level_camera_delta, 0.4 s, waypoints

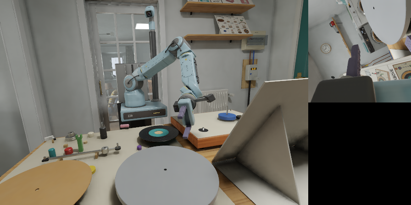R 82 142 452, -40 30 -87, 24 95 22, 72. Base. Camera 287, -1 19 98, 100 5 0

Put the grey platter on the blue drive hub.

R485513489500493516500
